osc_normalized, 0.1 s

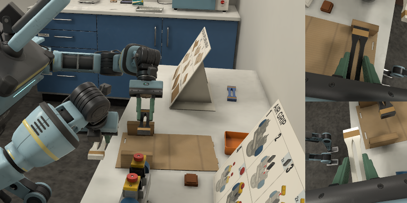R 516 -244 135, -7 62 -78, 99 10 -1, 29. L 608 -27 108, 6 -61 -79, -99 -11 0, 29. Base. Camera 770 -1154 640, -11 92 -39, 99 13 2

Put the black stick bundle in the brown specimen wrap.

[0.000, 0.000, 0.000, 0.000, 0.000, 0.000, 1.00, 0.000, 0.000, 0.000, 0.000, 0.000, 0.000, 1.00, 0.000, 0.000, 0.000]
